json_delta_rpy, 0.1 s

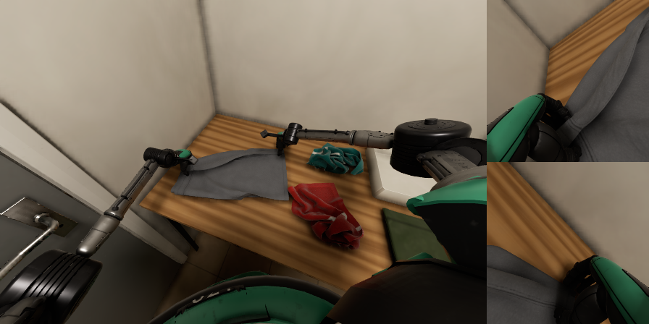R 602 -385 21, 3 -1 -100, 92 -40 3, 37, tips 15 21 124, 21 73 125, 4 73 125, -12 73 122, -27 75 109. L 612 50 23, 2 0 -100, -92 38 -2, 37, tips 15 -21 124, 21 -73 126, 4 -73 125, -13 -73 122, -27 -75 109. Base. Head -17 46. Camera 110 -47 589, 63 -19 -76, -30 -96 0

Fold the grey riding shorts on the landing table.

{"right": {"position": {"x": 2.7, "y": 0.1, "z": -0.4}, "rotation": {"roll": 0.1, "pitch": -0.6, "yaw": 0.2}}, "left": {"position": {"x": 1.8, "y": -0.9, "z": 0.0}}}
